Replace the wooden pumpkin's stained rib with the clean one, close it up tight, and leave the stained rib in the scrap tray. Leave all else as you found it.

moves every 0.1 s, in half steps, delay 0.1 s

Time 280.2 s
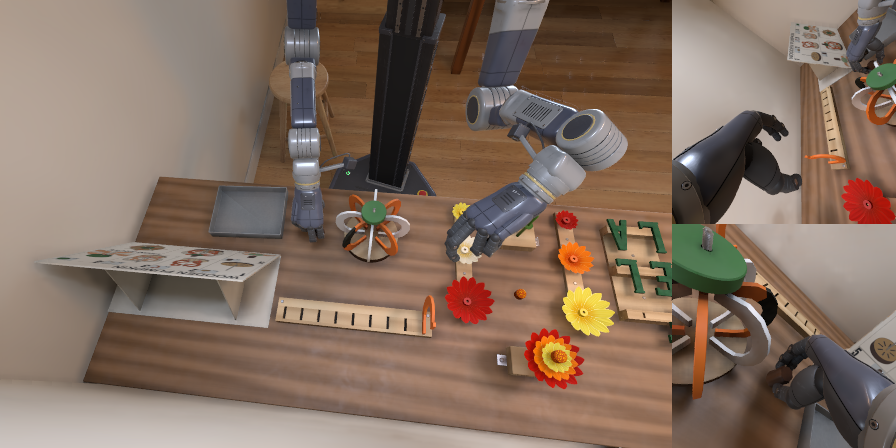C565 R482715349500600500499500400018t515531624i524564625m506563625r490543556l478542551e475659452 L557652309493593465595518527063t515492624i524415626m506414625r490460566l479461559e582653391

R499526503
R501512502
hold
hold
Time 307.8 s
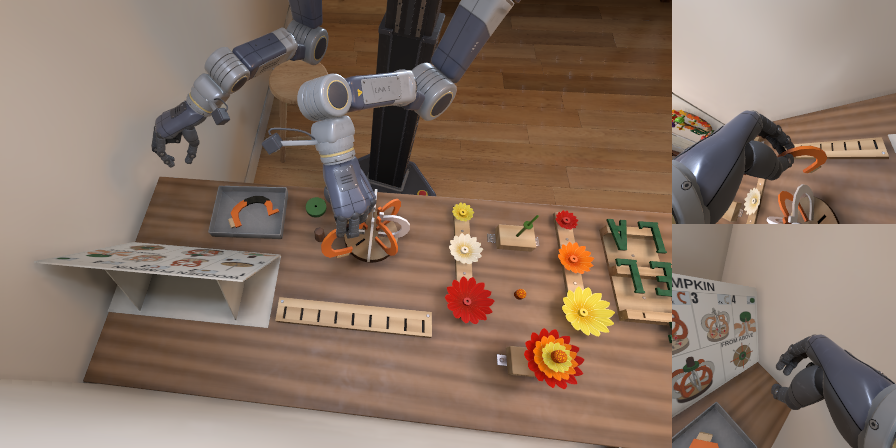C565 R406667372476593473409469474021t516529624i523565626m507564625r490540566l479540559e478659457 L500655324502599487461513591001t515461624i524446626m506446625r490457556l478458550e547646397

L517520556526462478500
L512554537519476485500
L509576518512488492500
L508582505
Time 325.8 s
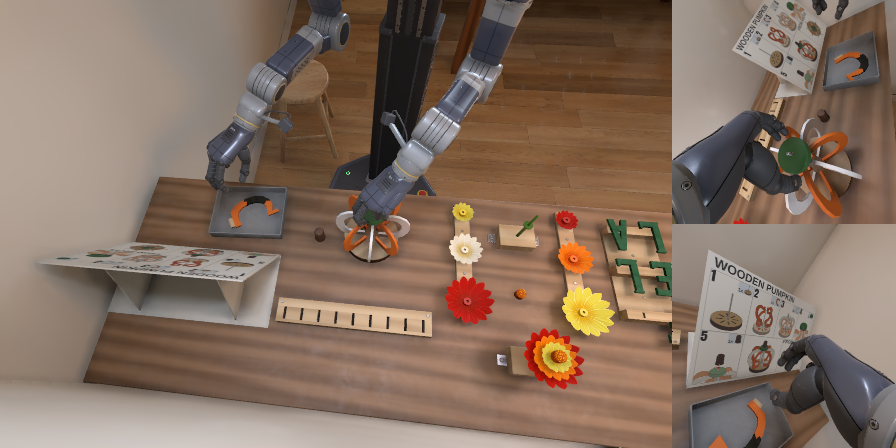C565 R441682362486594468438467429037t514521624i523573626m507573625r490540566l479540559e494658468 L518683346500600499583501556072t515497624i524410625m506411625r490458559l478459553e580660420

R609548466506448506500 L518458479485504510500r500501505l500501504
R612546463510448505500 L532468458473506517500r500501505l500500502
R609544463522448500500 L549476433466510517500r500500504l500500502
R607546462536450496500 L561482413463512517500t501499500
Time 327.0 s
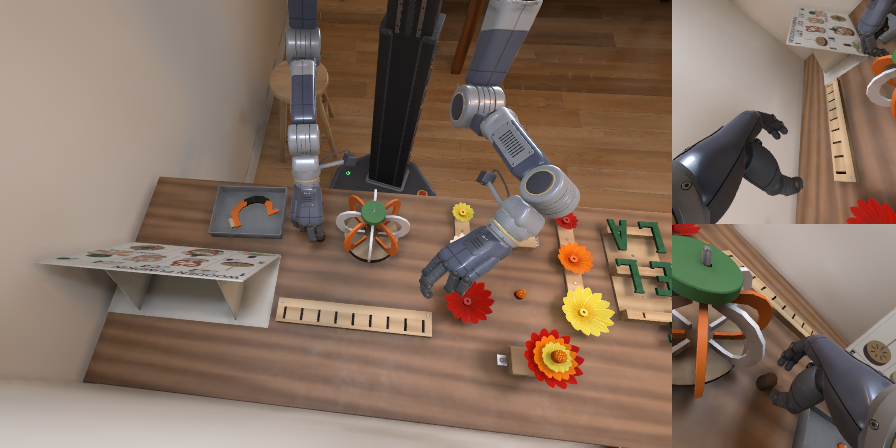C565 R482710349500600500499500400037t514521624i523573626m507573625r490540566l479540559e476659453 L551668294490592462593522528071t515496624i524410625m506411625r490460566l479461559e574652388

L517494470495504496500
L505496492
hold
hold
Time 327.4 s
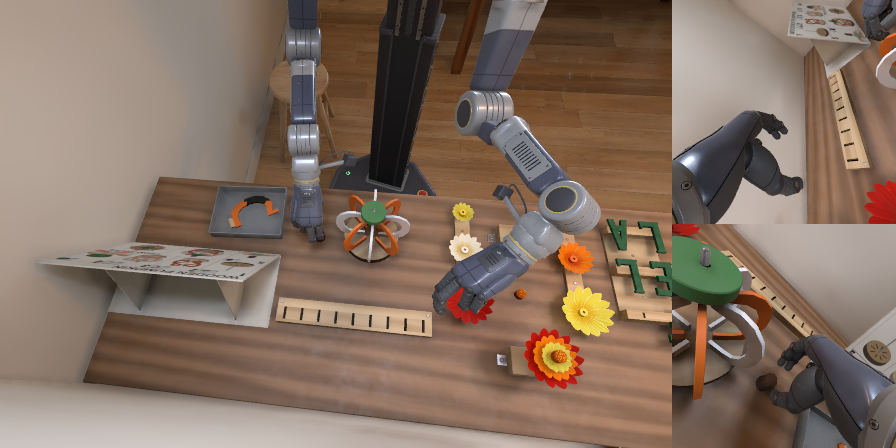C565 R482710348500600500499500400037t514521624i523573626m507573625r490540566l479540559e476659453 L553667289491592461594521526071t515496624i524410625m506411625r490460566l479461560e574650384

hold
R501500502
hold
L498500501
hold
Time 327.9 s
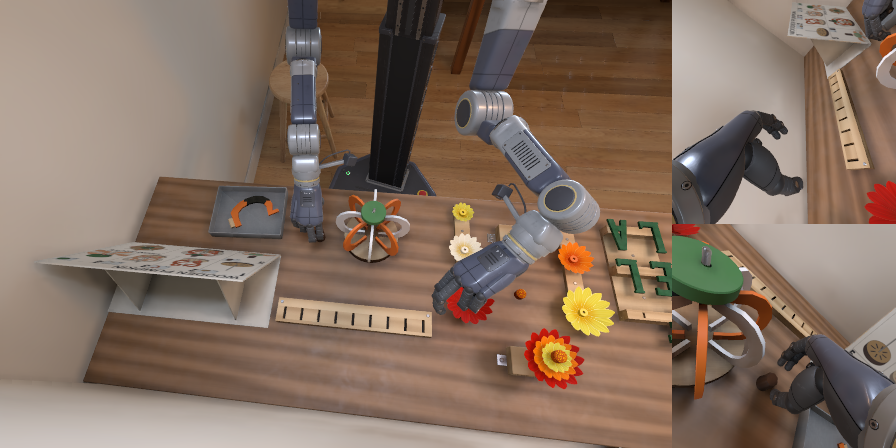C565 R482710348500600500499500400037t514521624i523573626m507573625r490540566l479540559e476659453 L553667289491592461594521526071t515496624i524410625m506411625r490460566l479461560e574650385

hold
R503514501
R506530501
R504534500
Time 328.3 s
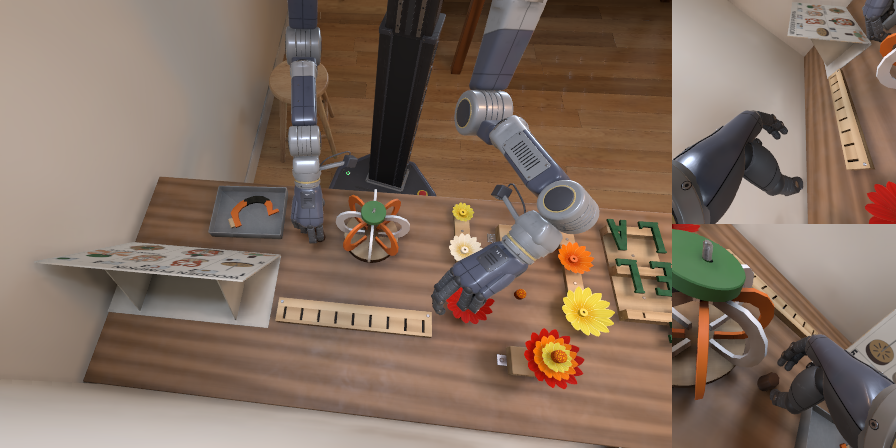C565 R483713348500600500499500400037t514521624i523573626m507573625r490540566l479540559e476659453 L553667289491592461594521526071t515496624i524410625m506411625r490460566l479461560e574650384

R503532501
R501532502
R499528503
R499514503
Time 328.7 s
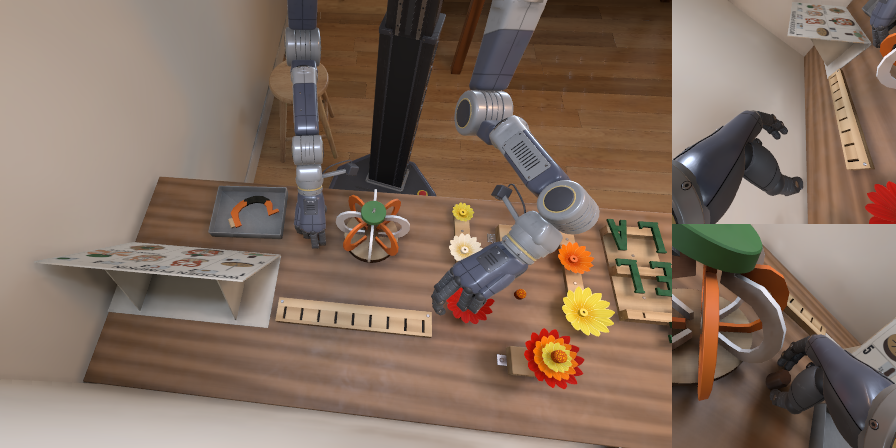C565 R483720348500600500499500400037t514521624i523573626m507573625r490540566l479540559e475659452 L553667289491592461594521526071t515496624i524410625m506411625r490460566l479461560e574650384

R499504503
hold
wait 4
R498496501
hold
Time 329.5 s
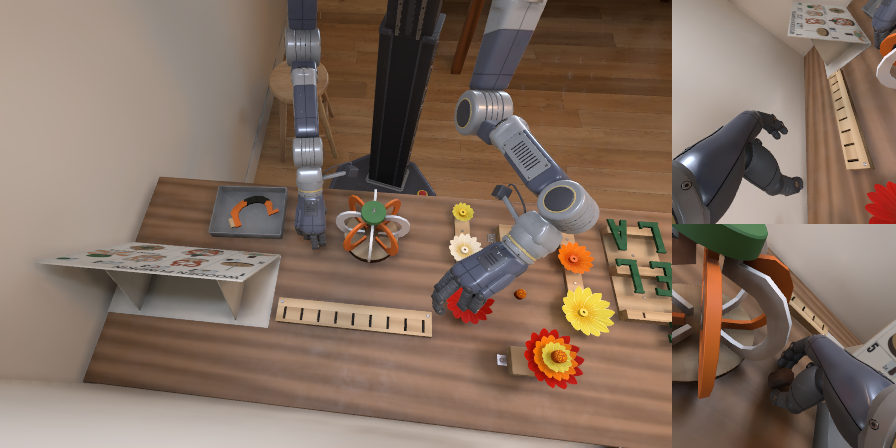C565 R483722348500600500499500400037t514521624i523573626m507573625r490540566l479540559e475659452 L553667289491592461594521526071t515496624i524410625m506411625r490460566l479461560e574650385

hold
hold
Rt501506500i500494500m500495500
hold
Ri500494500m500495500
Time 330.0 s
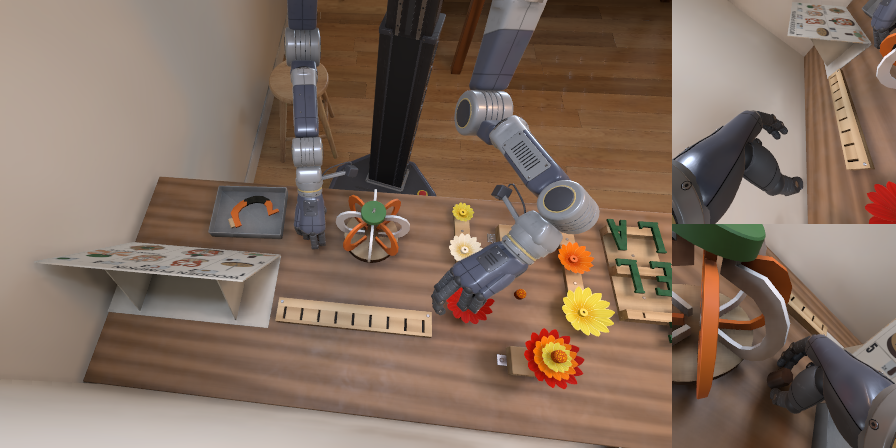C565 R483721348500600500499500400029t515525624i523568626m507569625r490540566l479540559e475659452 L553667289491592461594521526071t515496624i524410625m506411625r490460566l479461560e574650385

Rt500505500i500494500m500495500
Ri500494500m500495500
Rt500504500i500494500m500495500
Rt500499500i500499500m500495500
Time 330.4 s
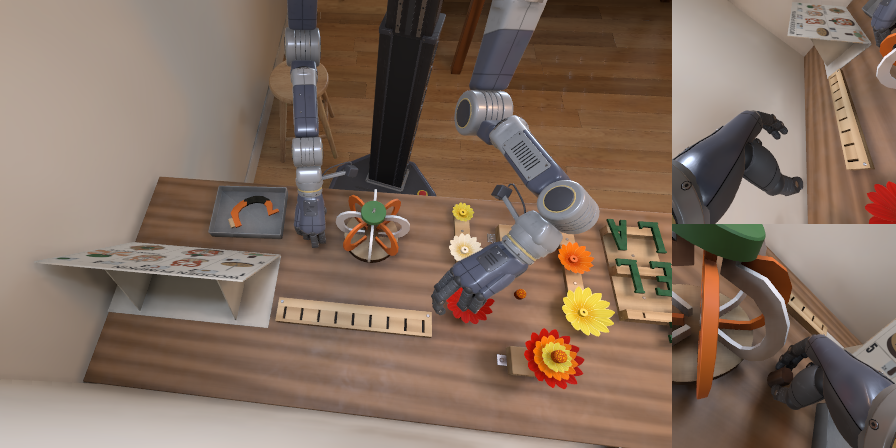C565 R483721348500600500499500400021t515527625i524563626m507564626r490540566l479540559e475659452 L553667289491592461594521526071t515496624i524410625m506411625r490460566l479461560e574650385

Rt500505499i500496499m500498499
Rt501515496i499493498m499496498r500500498l500500498
Rt502522493i498490496m499493496r500500497
R499484503t502517495i499492497m500494497r500500497l501500497
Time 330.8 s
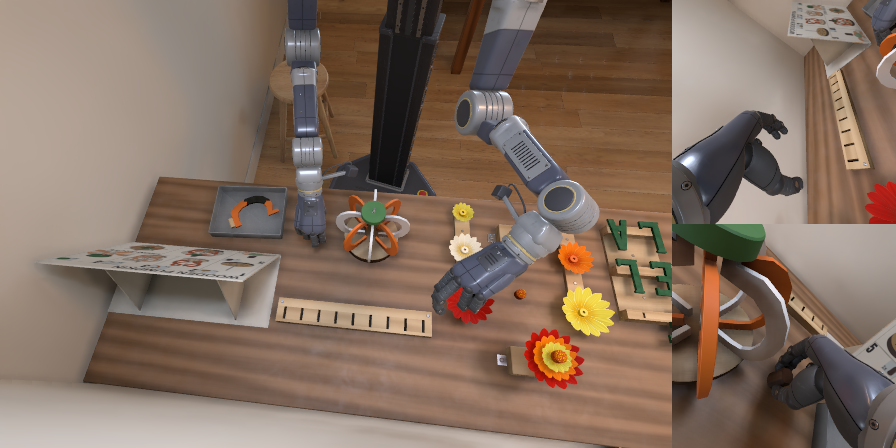C565 R483721348500600500499500400019t514529624i524563626m506563625r490540564l479540558e475659452 L553667289491592461594521526071t515496624i524410625m506411625r490460566l479461560e574650384

R499458503i499491497r500500497
R504434502497496499500r500500497l501501498
R508420502496492500500r500500497l500500498
R517412504489478502500
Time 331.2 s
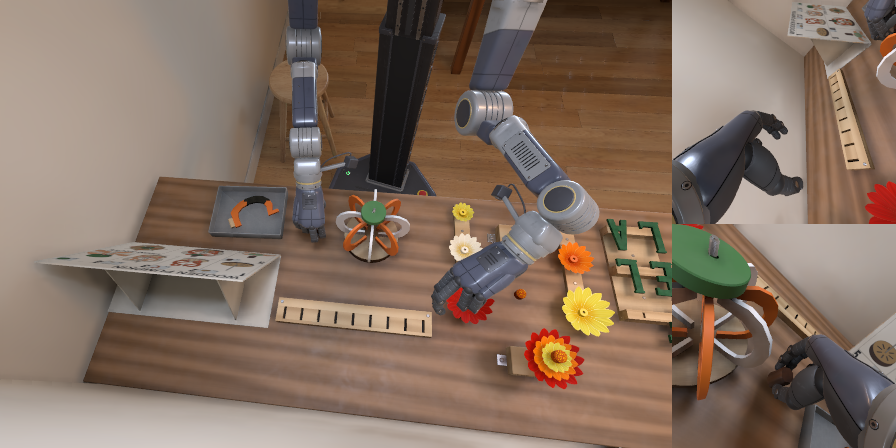C565 R483711348500600498501498400019t515529624i525563626m507563625r490540561l479540556e476659453 L553667289491592461594521526071t515496624i524410625m506411625r490460566l479461560e574650384

R531406504481458503500t503517495i498489497m499492497r500500497l500500498
R543412503479446501500t503519494i497488496l500501498
R549428502489438502500t503521493m499491496r500501498l500501498e469496477
R548442497498436504500r500501498l500501498e444490450
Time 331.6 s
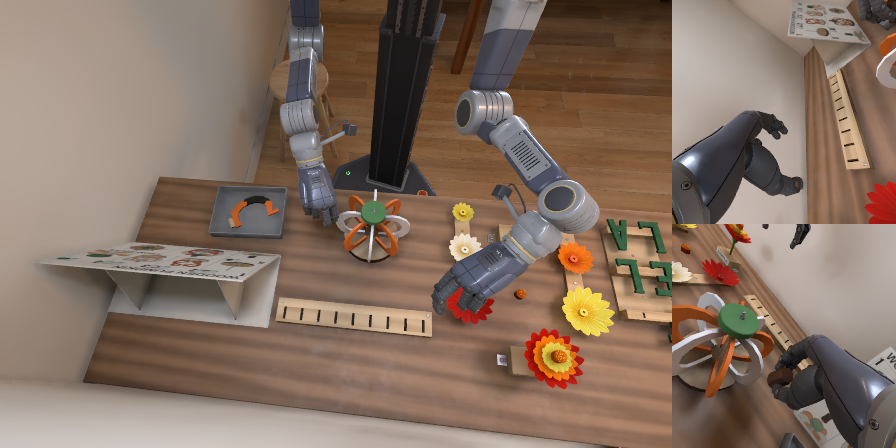C565 R491692348501599486533487406018t515529624i524563626m506563625r490540558l479541553e478659456 L553667289491592461594521526071t515496624i524410625m506411625r490460566l479461560e574650384

R546452497503436505500i498487496
R548456497508434505500r499501499l500501499
R551456498508434505500
R552456500508434505500
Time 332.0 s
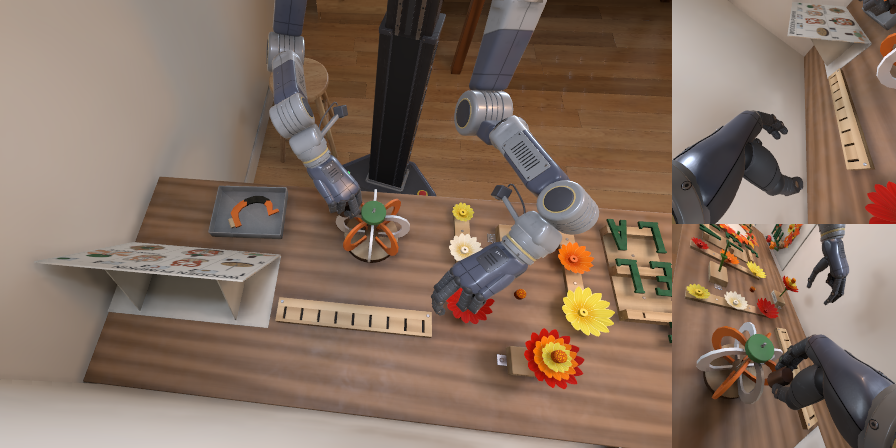C565 R502681348503599490574491434018t515529624i524563626m506563625r490541557l478542551e465656442 L553667289491592461594520526071t515496624i524410625m506411625r490460566l479461560e574650384

R551456498508436505500t502518494i499489496m500493497r500502499
R548460497508438505500t502520494i498488496m500492497
R547468499508438505500t503521493i498487496
R535486499505446504500
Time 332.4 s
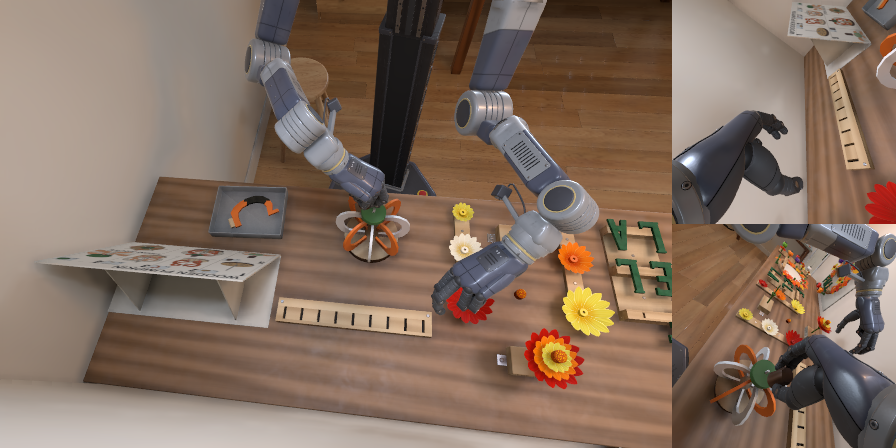C565 R513672347501600497597498477018t515529624i524563626m506563625r490543556l478542551e458645422 L553667289491592461594520526071t515496624i524410625m506411625r490460566l479461560e574650385

R522508500504458502500
R511524502503468501500
R505534504500474500500
R500530504499482498500
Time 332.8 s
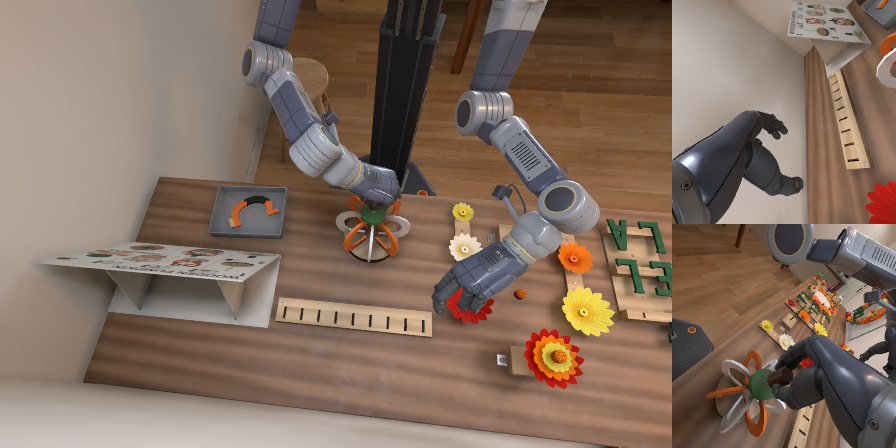C565 R517675347500600500600500508018t515529624i524563626m506563625r490543556l478542551e460638410 L553668289491592461594521526071t515496624i524410625m506411625r490460566l479461560e574650385

R499514503
hold
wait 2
R499500503
R499504503
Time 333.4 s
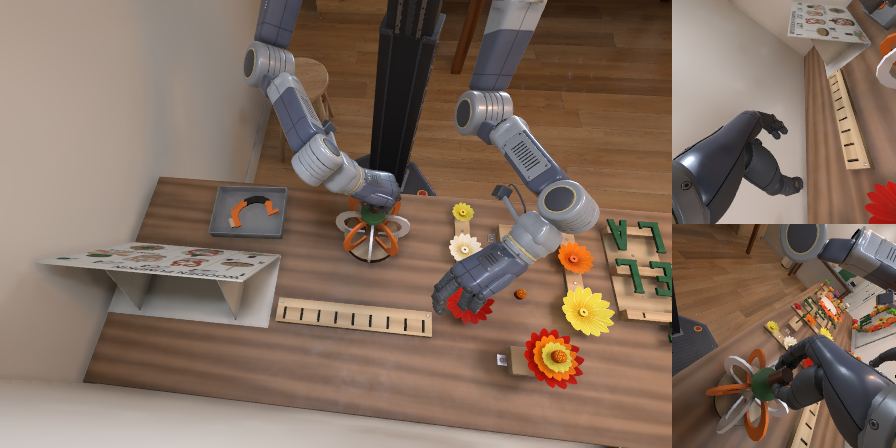C565 R518678347501600500599499513018t515530624i524563626m506563625r490543556l478542551e461638409 L553667289491592461594521526071t515496624i524410625m506411625r490460566l479461560e574650385

R499508503
R499508503
R499508503
R499508503
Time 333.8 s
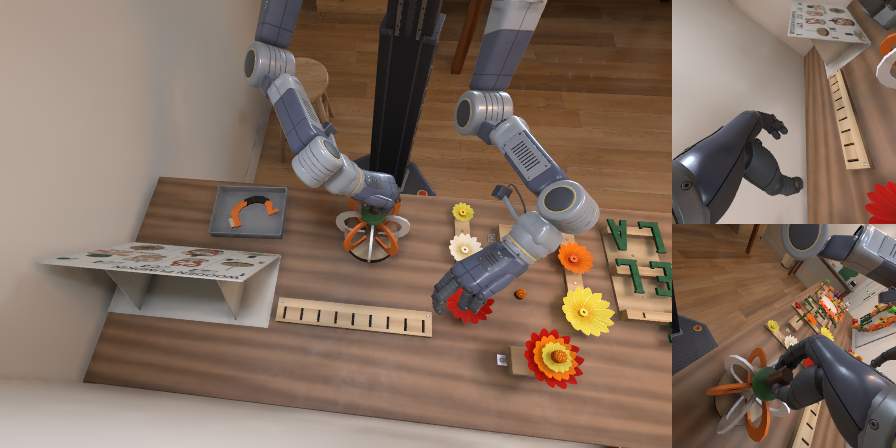C565 R518680347501600500599499513018t515530624i524563626m506563625r490543556l478542551e461638409 L553667289491592461594521526071t515496624i524410625m506411625r490460566l479461560e574650385

R499512503
R499516503
R499498503
hold
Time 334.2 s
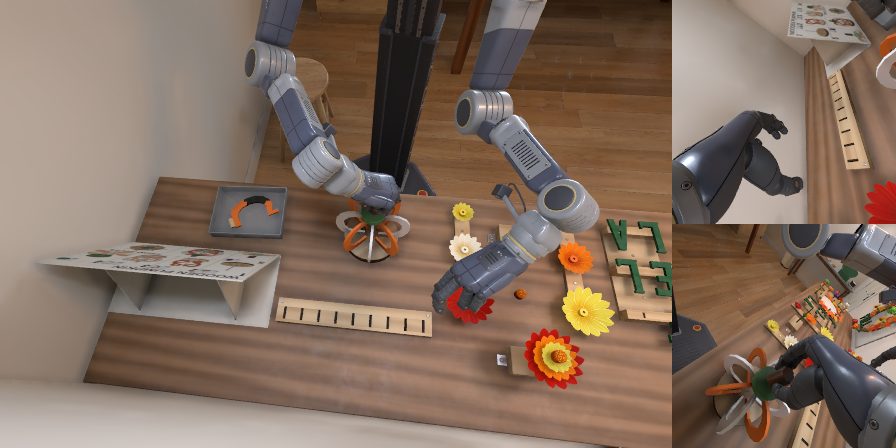C565 R518680347501600500599499513018t515530624i524563626m506563625r490543556l478542551e462638409 L553667290491592461594521526071t515496624i524410625m506411625r490460566l479461560e574650385

hold
R499500503i497486495
hold
hold
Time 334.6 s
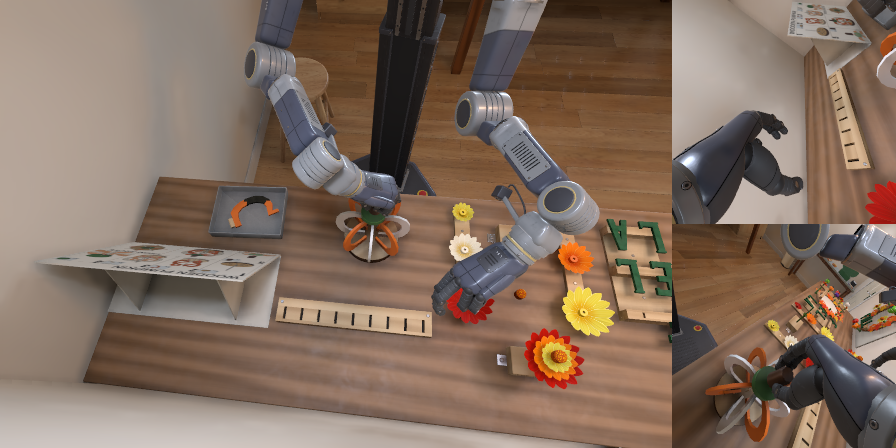C565 R518680347501600500599499513018t515530624i524563626m506563625r490543556l478542551e462638409 L553668289491592461594521526071t515496624i524410625m506411625r490460566l479461560e574650385

R498494504t502515496i499489496m500494498
R498490504t502514496m500495498
R499490503
hold
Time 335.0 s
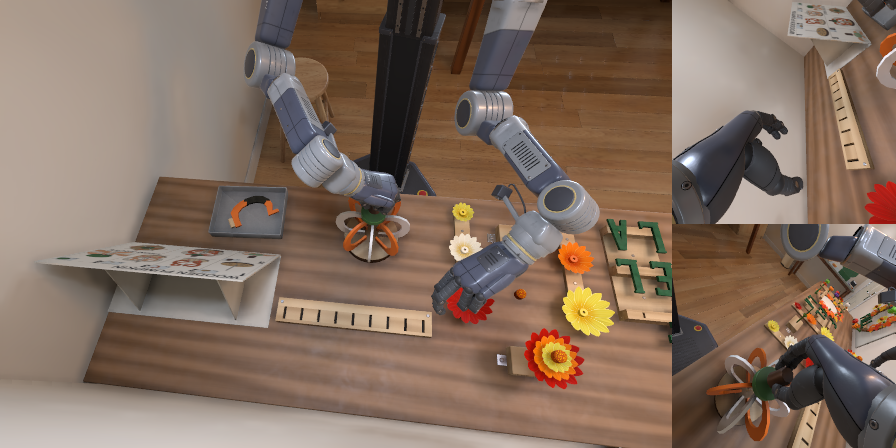C565 R517679347500600500599499513018t515529624i524563626m506563625r490543556l478542551e461638409 L553668289491592461594521526071t515496624i524410625m506411625r490460566l479461560e574650385

hold
hold
hold
R499502503499500503500
R499504503
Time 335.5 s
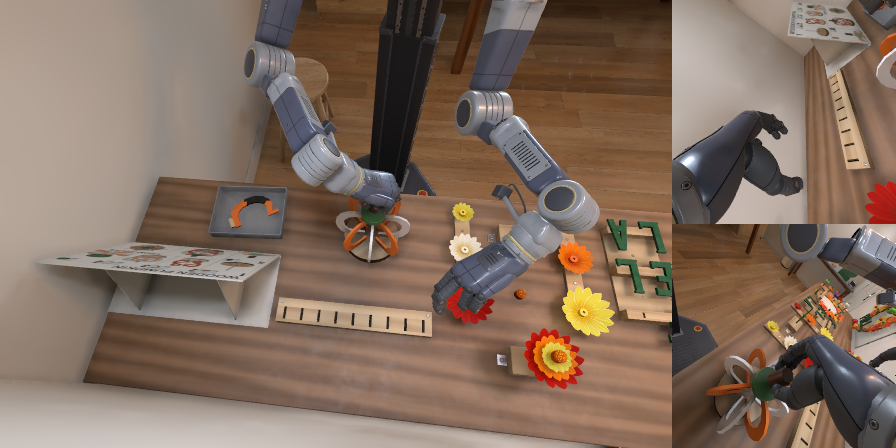C565 R517678347500600500599500513019t515529624i524562626m506563625r490543556l478542551e461638409 L553667289491592461594521526071t515496624i524410625m506411625r490460566l479461560e574650385

R501506502
R499508503
R499508503
R499508503
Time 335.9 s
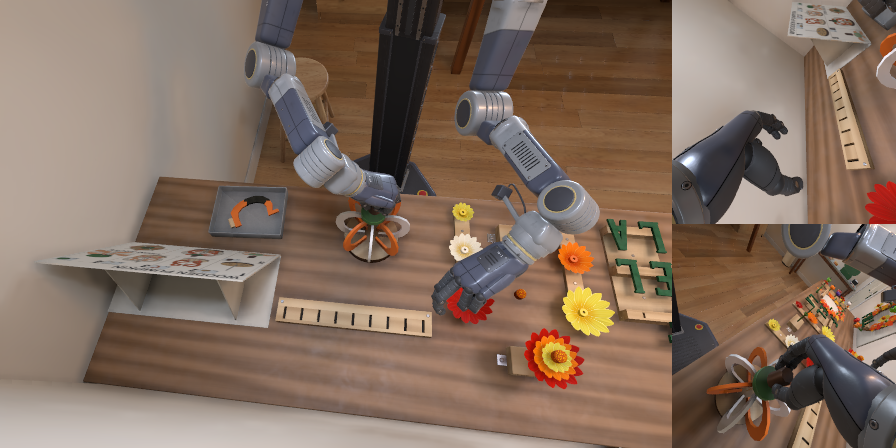C565 R518680347499600500599501513019t515529624i524562626m506563625r490543556l478542551e462638409 L553667289491592461594521526071t515496624i524410625m506411625r490460566l479461560e574650385

R500508504
R499508503
R499504503
Rt503517495
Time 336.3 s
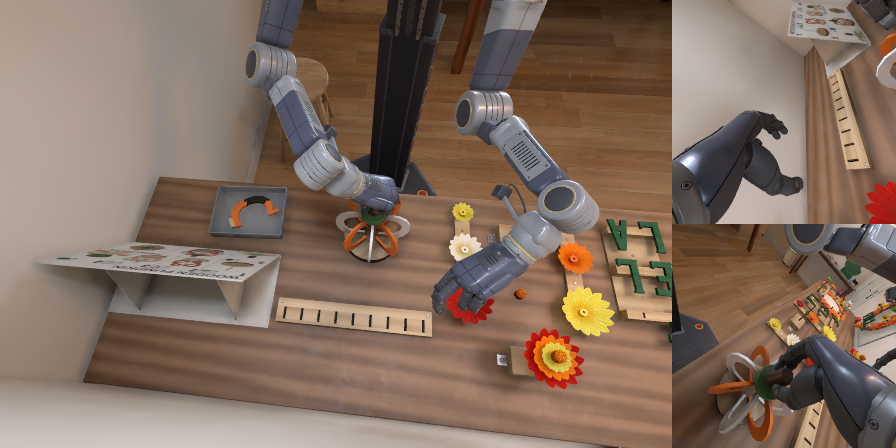C565 R518682347499600500599501513019t515528624i524562625m506562624r490543556l478542551e462638410 L553667289491592461594521526071t515496624i524410625m506411625r490460566l479461560e574650385

Rt503519494i497489496m500495498
Rt503517495i498490497m500496499
R499502503500504500500t503520494i498488496m500494498
R499504503499528498500t503522493i498487496m500493498
R498508504499554498500
R498508504500580500500
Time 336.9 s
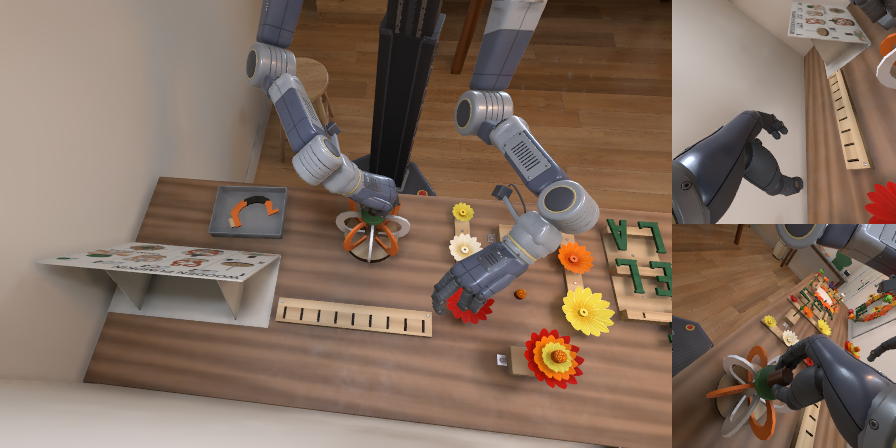C565 R518682347500600500600500499018t515529624i524562625m506562625r490543556l478542551e461640412 L553667289491592461594521526071t515496624i524410625m506411625r490460566l479461560e574650385

R498508504503600501500
R498508504503608501500
R499508506501608502500
R500508504500606500500
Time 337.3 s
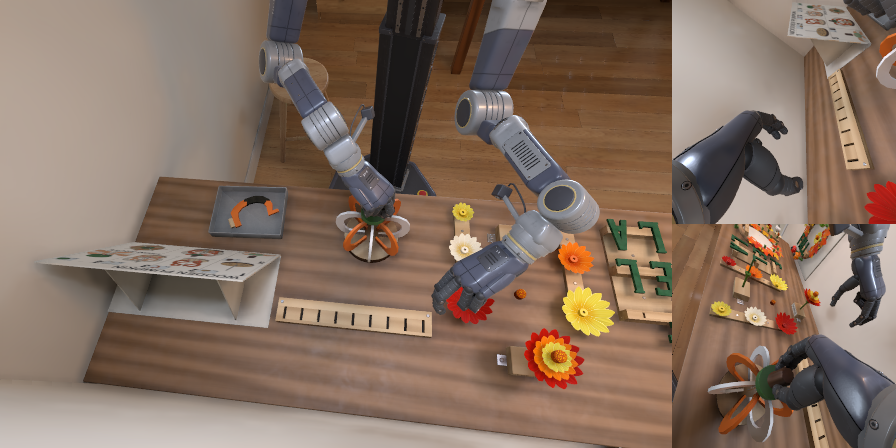C565 R518682347500600500573500432018t514529624i524562626m506563625r490543556l478542551e464651428 L553667289491592461594521526071t515496624i524410625m506411625r490460566l479461560e574650385

R500508504500606500500
R500508504501604502500
R500510504503604501500t506522493
R500510504503606501500
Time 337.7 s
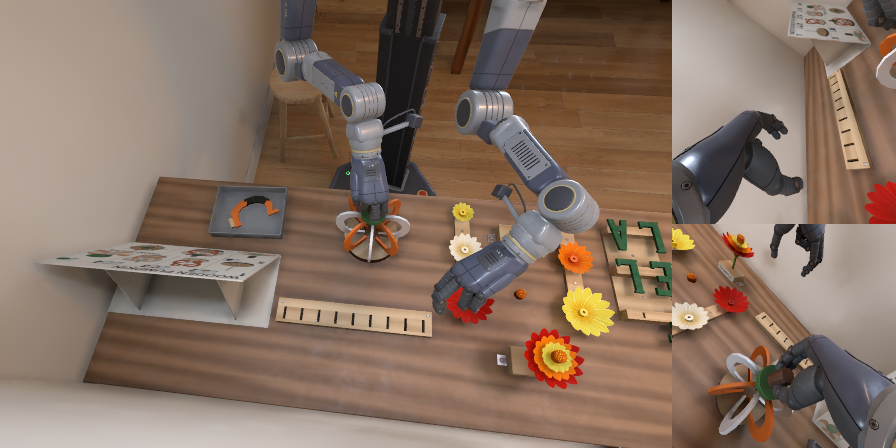C565 R518682347501600500503500400018t513529624i524562626m506563625r490543556l478542551e473656436 L553667289491592461594521526071t515496624i524410625m506411625r490460566l479461560e574650384

R502508503501608502500e535476432
R502508503501608502500
R501508502503608501500
R500508500503604501500
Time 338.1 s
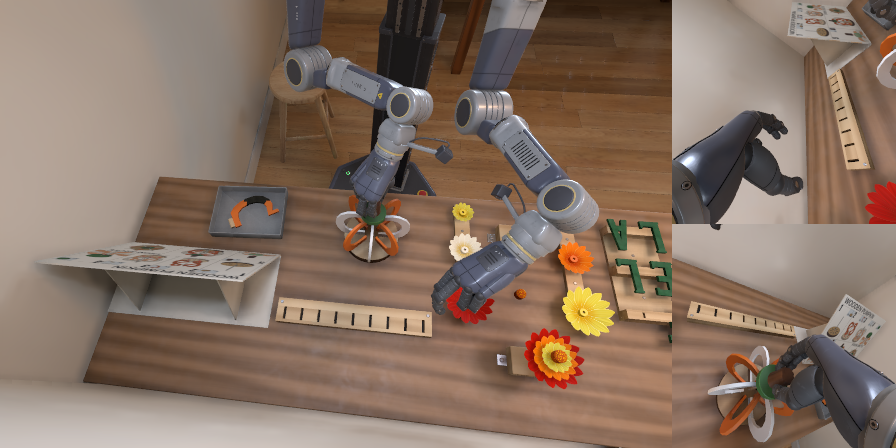C565 R518682347501600499430500428018t514529624i524562626m506563625r490543556l478542551e481651423 L553667289491592461594520526071t515496624i524410625m506411625r490460566l479461560e574649384

R498508501501596502500
R499508503500562500500
R499508503502524499500
hold
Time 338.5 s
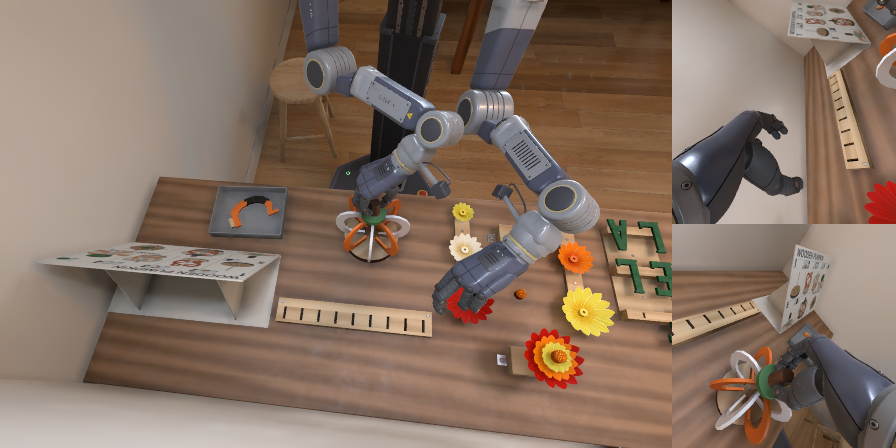C565 R518682347500600499403500477018t514529624i524562626m506563625r490543556l478542551e493643412 L553668289491592461594521526071t515496624i524410625m506411625r490460566l479461560e574650385

hold
R499498503500500500500
hold
hold
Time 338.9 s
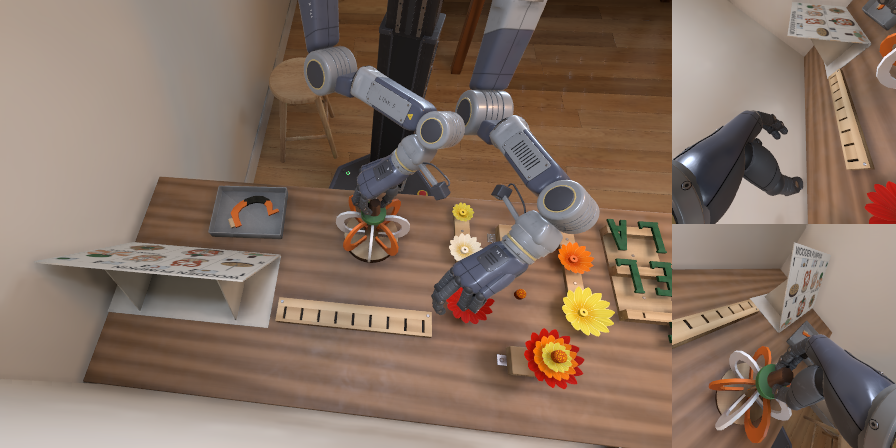C565 R518682347500600500403500478018t514529624i524562626m506563625r490543556l478542551e494643412 L553668289491592461594521526071t515496624i524410625m506411625r490460566l479461560e574650384

hold
R499498503
Rt506522493
hold
hold
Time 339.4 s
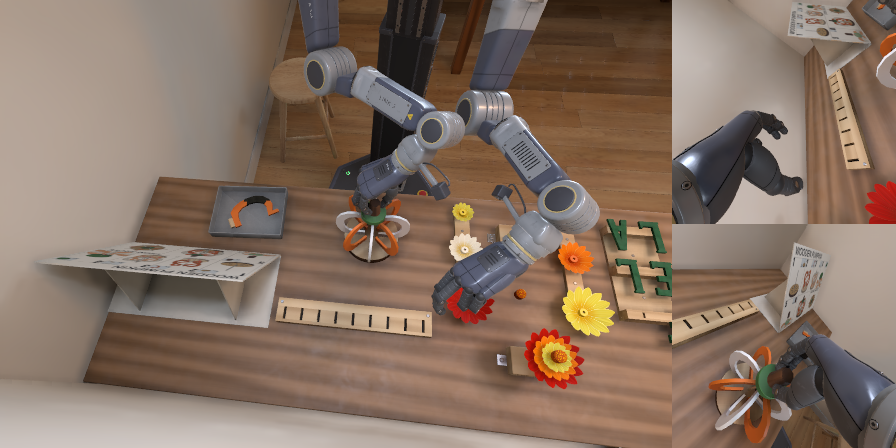C565 R518682347500600500403500478018t515529624i524562626m506563625r490543556l478542551e494643412 L553667289491592461594521526071t515496624i524410625m506411625r490460566l479461560e574650385

hold
R499504503t503512497i498492498m500496499
R498508501500498500500t500501500i500499500m500499500
R498506501502494499500t500499500i500501500m500501500
R499504503502488499500t500498500i500503500m500503500
